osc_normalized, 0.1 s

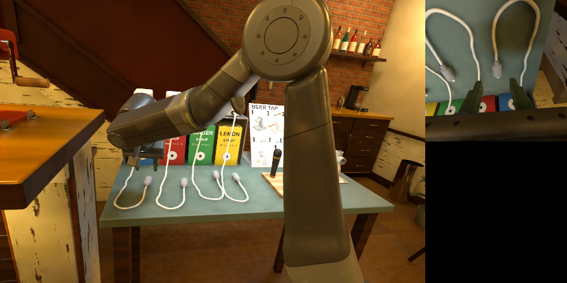R 572 261 94, 48 -11 -87, 23 97 0, 44. Base. Camera -80 311 411, 88 -35 -32, -33 -94 11

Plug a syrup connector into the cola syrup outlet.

[0.013, -0.003, -0.026, 0.000, 0.000, 0.000, 0.21, 0.000, 0.000, 0.000]
